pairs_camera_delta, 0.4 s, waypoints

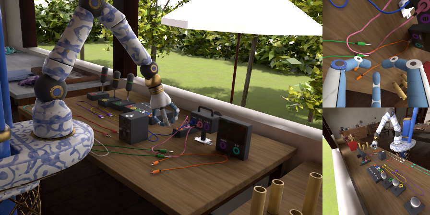R 31 76 1338, 32 92 24, 82 -14 -55, 27, tips 0 -22 132, 19 11 132, -19 11 132. Base. Camera 1376, 5 -95 -31

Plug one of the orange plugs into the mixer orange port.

position x=-9 y=+23 z=-17 rotation rx=-10.7 ry=-23.8 rz=+8.5 grip=+1 thumb thumb_x=+0 thumb_y=+0 thumb_z=+0 index index_x=+0 index_y=+0 index_z=+0 middle middle_x=+0 middle_y=+0 middle_z=+0 | base forward=+0 left=+0 turn_left=+0.0
